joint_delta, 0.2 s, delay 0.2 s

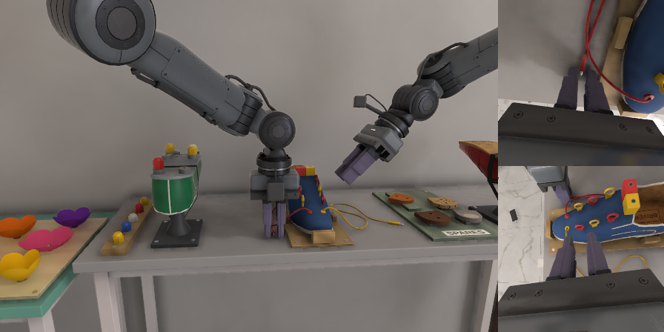R joints 23 34 -58 79 -51 -1 -172, 365 -71 117, -6 69 -72, 100 8 0, 20. L joints 10 16 -48 74 -41 -62 -98, 320 90 18, 0 0 -100, -5 -100 0, 15. Torso joints 654. Base. Camera -310 172 311, 97 -5 -24, -6 -100 -2

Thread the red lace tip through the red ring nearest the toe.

L522487497460505517488500
